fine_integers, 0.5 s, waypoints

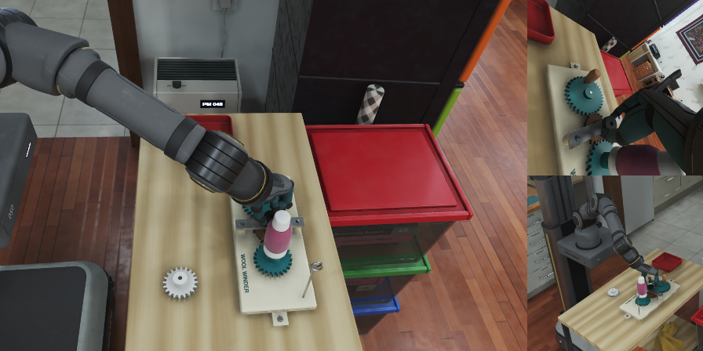R 632 -155 64, 7 -11 -99, 86 52 0, 10, tips 13 23 105, 13 55 105, 6 37 57. Base. Camera 501 -580 673, 16 64 -76, 99 -13 10
63173,-15510,6370,14870,26381,-958,1038,1302,2299,10455,1336,5475,10541,574,3719,5680,0,0,0

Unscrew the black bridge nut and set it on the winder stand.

62318,-15109,8415,15030,26378,-955,0,1390,3490,10165,1492,4221,10167,575,3722,5389,-5,6,0
